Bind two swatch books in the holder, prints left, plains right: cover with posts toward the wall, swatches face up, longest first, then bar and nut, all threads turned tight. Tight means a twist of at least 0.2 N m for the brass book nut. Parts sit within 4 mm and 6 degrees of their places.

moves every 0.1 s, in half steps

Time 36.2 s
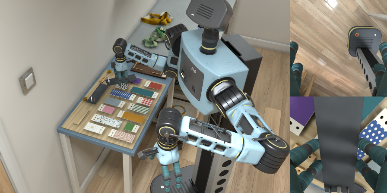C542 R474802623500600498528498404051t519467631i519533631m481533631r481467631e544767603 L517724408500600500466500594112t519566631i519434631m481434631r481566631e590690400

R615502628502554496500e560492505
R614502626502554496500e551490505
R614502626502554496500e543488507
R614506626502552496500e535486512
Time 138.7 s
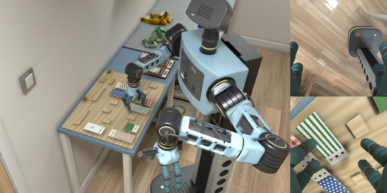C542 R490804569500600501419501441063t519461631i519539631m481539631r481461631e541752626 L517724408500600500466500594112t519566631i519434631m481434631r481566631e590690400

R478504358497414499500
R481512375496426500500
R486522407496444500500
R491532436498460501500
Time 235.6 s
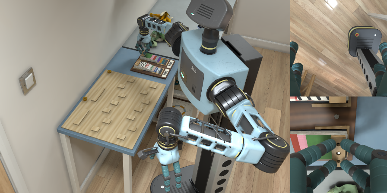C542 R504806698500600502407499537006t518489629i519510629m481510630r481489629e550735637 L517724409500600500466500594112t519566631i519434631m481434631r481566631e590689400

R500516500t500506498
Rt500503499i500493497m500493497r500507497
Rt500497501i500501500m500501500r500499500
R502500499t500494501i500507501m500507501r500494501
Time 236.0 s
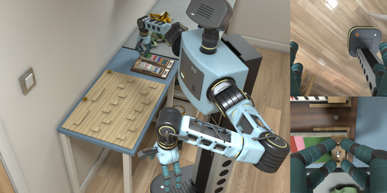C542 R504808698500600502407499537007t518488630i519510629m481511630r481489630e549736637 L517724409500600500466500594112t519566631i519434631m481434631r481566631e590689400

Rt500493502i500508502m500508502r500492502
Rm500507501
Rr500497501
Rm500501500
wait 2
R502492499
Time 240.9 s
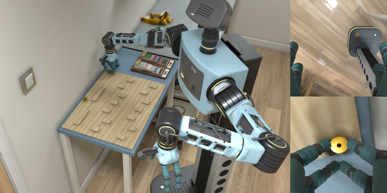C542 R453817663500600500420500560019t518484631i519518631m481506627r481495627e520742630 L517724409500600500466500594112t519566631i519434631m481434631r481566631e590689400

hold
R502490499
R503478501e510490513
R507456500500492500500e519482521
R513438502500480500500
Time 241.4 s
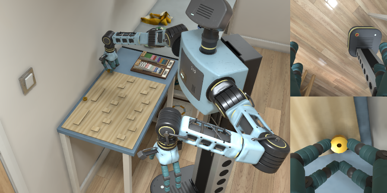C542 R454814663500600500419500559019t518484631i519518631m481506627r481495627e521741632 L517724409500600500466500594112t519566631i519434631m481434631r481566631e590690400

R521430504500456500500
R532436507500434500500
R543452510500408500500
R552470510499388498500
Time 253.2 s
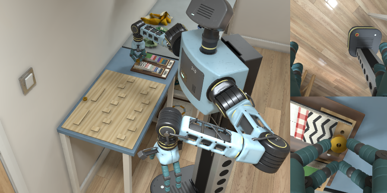C542 R496807680499600500401499511019t518483630i519517631m481506627r481494627e551750627 L517724408500600500466500594112t519566631i519434631m481434631r481566631e590690400

R521500493499648498500
R519500489499646498500
R517500486500646500500
R515500482500648500500
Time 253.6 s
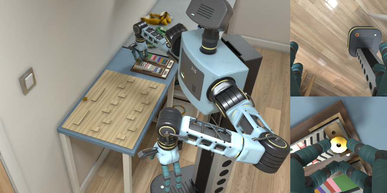C542 R499807678499600500443500582018t518483630i519517631m481506627r481494627e549756621 L517724408500600500466500594112t519566631i519434631m481434631r481566631e590690400

R511500480500648500500
R506500478499648498500
R500500477499648498500
R495500480499648498500
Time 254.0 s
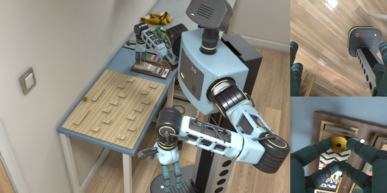C542 R499807674499600500525500597018t518483630i519517631m481506627r481494627e543762613 L517724408500600500466500594112t519566631i519434631m481434631r481566631e590690400

R491500480499648498500
R487500482499648498500
R485500486499648498500
R482500489500648500500
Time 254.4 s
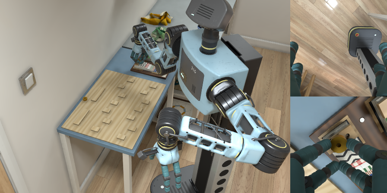C542 R497807671499600499590501544018t518483630i519517631m481506627r481494627e532766605 L517724408500600500466500594112t519566631i519434631m481434631r481566631e590690400

R481498495500646500500
R479498500499646498500
R480498505499642498500t500513496i500480492m500491496r500508496
R484498504499616498500t500504499i500493498m500497499r500503499
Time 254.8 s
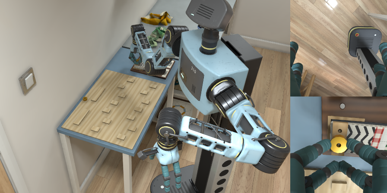C542 R494807671499600499592500462019t518483631i519518631m481506627r481494627e519764600 L517724408500600500466500594112t519566631i519434631m481434631r481566631e590690400

R490500506502584499500t500499500i500501500m500501500r500499500
R495500503502546499500t500497500i500503500m500503500r500497500
Rt500495500i500505500m500505500r500495500
Rt500495500i500505500m500511502r500489502
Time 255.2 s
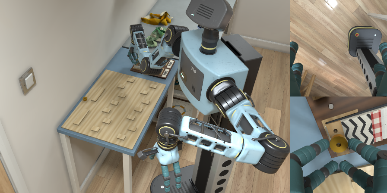C542 R492807672500600500578500437027t518478631i519522631m481510628r481490627e513762599 L517724408500600500466500594112t519566631i519434631m481434631r481566631e590690400

Ri500503500m500512503r500488503
Rt500499500i500501500m500510503r500490503
Rt500501500m500507502r500493502
R503498501500486500500e512504505
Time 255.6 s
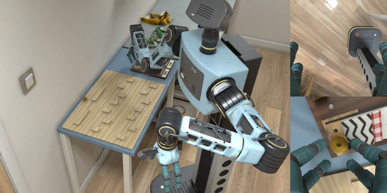C542 R492807672500600500578500438031t518477631i519524631m481521631r481479631e513762599 L517724408500600500466500594112t519566631i519434631m481434631r481566631e590690400

R506494499500464500500
R511494496500430500500
R518494495500396500500m500501500
R523496496500370500500r500499500e570516518
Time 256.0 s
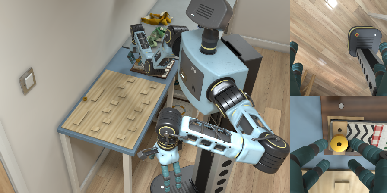C542 R494806671500600500597500476031t518477631i519524631m481523631r481478631e518764600 L517724408500600500466500594112t519566631i519434631m481434631r481566631e590690400

R525496499500356500500e579512526
R525498504498352501500
R524500509498350501500
R520500514498350501500
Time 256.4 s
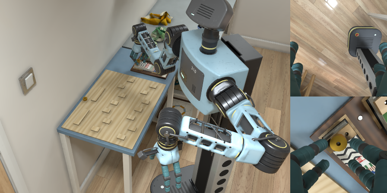C542 R498806672501600500582499557031t518477631i519524631m481523631r481477631e531766604 L517724408500600500466500594112t519566631i519434631m481434631r481566631e590690400

R517500518498350501500
R512500521498352501500
R510500522498352501500
R504498523499352503500
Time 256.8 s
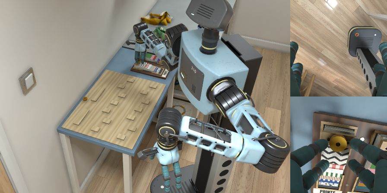C542 R500806675501600500509500600031t518477631i519524631m481523631r481477631e541763612 L517724408500600500466500594112t519566631i519434631m481434631r481566631e590689400

R500498523499352503500
R494498522499352503500
R490500519498352501500
R486500515500352500500
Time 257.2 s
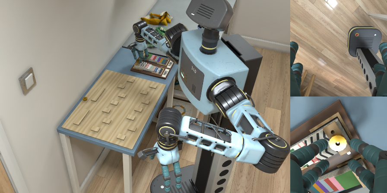C542 R498806678500600500430500571031t518477631i519524631m481523631r481477631e548757620 L517724408500600500466500594112t519566631i519434631m481434631r481566631e590689400

R484498512500352500500
R482498508501352502500
R480498502498352501500
R480500498498352501500
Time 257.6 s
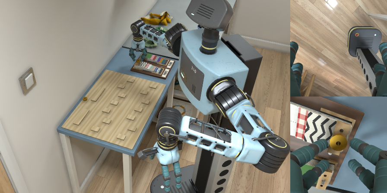C542 R495806680500600500400500493031t518477631i519524631m481523631r481477631e550750627 L517724408500600500466500594112t519566631i519434631m481434631r481566631e590689400

R480502493498350501500
R482504489500350500500
R485504486500352500500
R487502482501352502500
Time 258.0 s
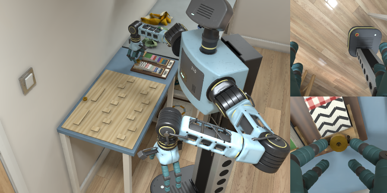C542 R492807678501600500441501419031t518477631i519524631m481523631r481477631e552744631 L517724409500600500466500594112t519566631i519434631m481434631r481566631e590689400

R493502479498352501500
R498500480498368501500t500504500i500494500m500495500r500505500
R503498485498398501500
R501498490500436500500t500505500i500494500m500495500
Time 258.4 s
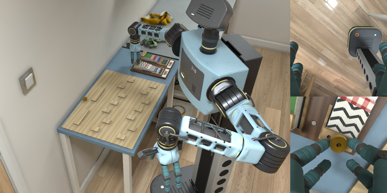C542 R491807675500600500509500400024t518480631i519520632m481519631r481481631e554740634 L517724409500600500466500594112t519566631i519434631m481434631r481566631e590689400

R501498495500468500500t500505500i500499499m500495500r500505500
Rt500501500i500497499m500499500r500501500
Rt500506498i500488496m500491497r500509497
Rt500511495i500478491m500483492r500517492
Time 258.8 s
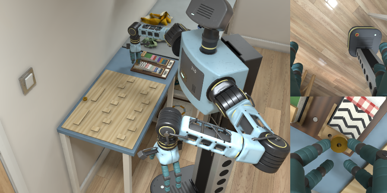C542 R491807674500600500518500402020t518482631i519518631m481513630r481486630e555739634 L517724409500600500466500594112t519566631i519434631m481434631r481566631e590689400

Rt500515493i500474488m500479489r500521490
R501498502500504500500m500485493r500515493
R500498504500524500500t501516494i500474489m500488495r500512495
R501498509500552500500r500511495
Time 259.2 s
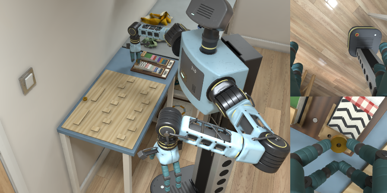C542 R491807675500600500511500401019t519483630i519518631m481505627r481494627e554739634 L517724409500600500466500594112t519566631i519434631m481434631r481566631e590689400

R503498512500590500500
R505498518500620500500
R508500518500638500500
R513500518500644500500
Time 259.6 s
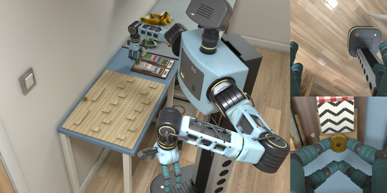C542 R491807678500600499446499416019t519483630i519517631m481505627r481494627e552743632 L517724409500600500466500594112t519566631i519434631m481434631r481566631e590689400

R518500515502646499500
R521498513502648499500
R523498508502648499500
R523498503500648500500
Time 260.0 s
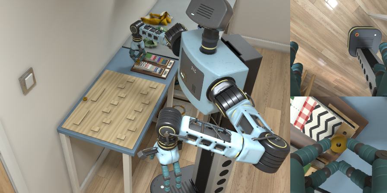C542 R495807680500600500401500485019t519483630i519517631m481505627r481494627e551748629 L517724409500600500466500594112t519566631i519434631m481434631r481566631e590689400

R524498498500648500500
R524500493500648500500
R522500490500648500500
R519500485500648500500
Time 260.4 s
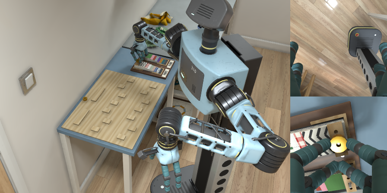C542 R498807679499600500424500565019t519483630i519517631m481505627r481494627e550754623 L517724409500600500466500594112t519566631i519434631m481434631r481566631e590689400

R515498482499648498500
R511498480499648498500
R506498478499648498500t499516494i501474488
R500500477500648500500
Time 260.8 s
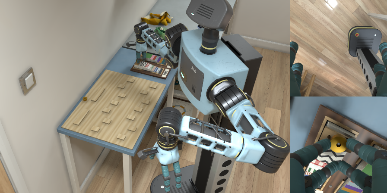C542 R500807675500600500500500600019t519483630i519517631m481505627r481494627e545760615 L517724409500600500466500594112t519566631i519434631m481434631r481566631e590689400

R496500477500646500500i501474488
R493500479500646500500i501474488
R489498481499648498500i501474488
R485498486499648498500i501474488
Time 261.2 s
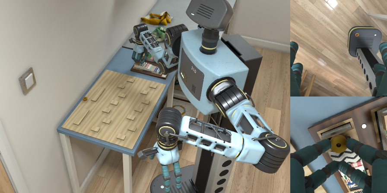C542 R498807672499600500576501565019t518483630i519517631m481505627r481494627e536765607 L517724408500600500466500594112t519566631i519434631m481434631r481566631e590689400

R482498489499648498500i501474488
R480498493499648498500i501474488
R478498499502648499500i501474488e425492474
R479500503502646499500i501475488e428486479
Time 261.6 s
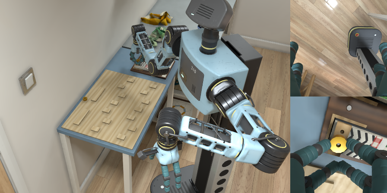C542 R495807671500600499599500485019t518483631i519517631m481505627r481494627e523765601 L517724408500600500466500594112t519566631i519434631m481434631r481566631e590689400

R480498509502646499500i501475488e429480485
R482498513500642500500t500512496i501480492m500491496r500509496e413466485
R486496512500616500500t500504499i500493498m500497499r500503499e410460487
R492498509502584499500t500499500i500501500m500501500r500499500e418458489
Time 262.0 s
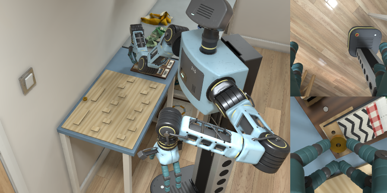C542 R492807672499600499560500420020t518482631i519518632m481506628r481493628e509761599 L517724408500600500466500594112t519566631i519434631m481434631r481566631e590690400

R497498506501546497500t500497500i500503500m500503500r500497500e448470493
Rt500495500i500505500m500505500r500495500
Rt500495500i500505500m500511502r500490502
Rt501497500m500512503r500489503
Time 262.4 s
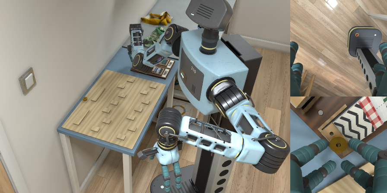C542 R492807673500600500548500412031t518476631i519523632m481513629r481486629e503757598 L517724408500600500466500594112t519566631i519434631m481434631r481566631e590690400

Rt501500500i500501500m500511503r500490503
Rr500493502
R502498499500486500500m500504501e495498496
R504496495500464500500i500500499e492498493
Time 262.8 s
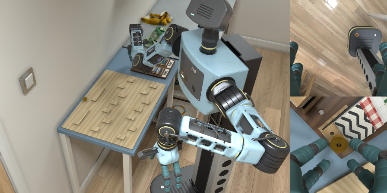C542 R492807673500600500552500414031t519477631i519523632m481522631r481478631e503757598 L517724408500600500466500594112t519566631i519434631m481434631r481566631e590690400

R507494492500432500500m500502500
R512494489500398500500r500499500
R517494490500374500500
R523496492500360500500
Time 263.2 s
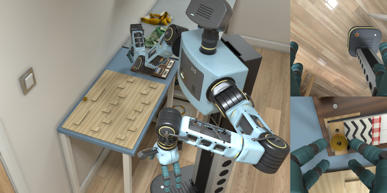C542 R493806671501600500590500457031t519477631i519523631m481523631r481477631e505759597 L517724408500600500466500594112t519566631i519434631m481434631r481566631e590690400

R525498495498356501500e568532510
R525500499498356501500e574528517
R524500505498356501500e576524523
R521502509499356503500e574516529
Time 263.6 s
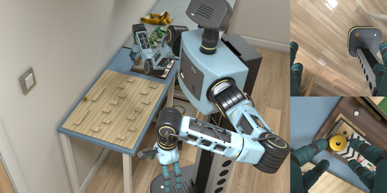C542 R497806671501600500592499539031t519477631i519523631m481523631r481477631e517764599 L517724408500600500466500594112t519566631i519434631m481434631r481566631e590690400

R519500512499356503500e575510535
R516500516498356501500e582502543
R514500520500356500500
R510500522500356500500
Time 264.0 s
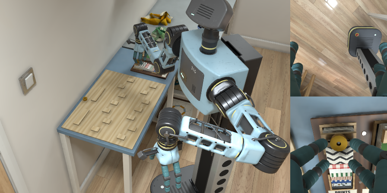C542 R499806674501600500533499595031t519477631i519523631m481523631r481477631e530765605 L517724408500600500466500594112t519566631i519434631m481434631r481566631e590690400

R504500523499356503500
R500500523499356503500
R494498522498356501500
R491498521498358501500
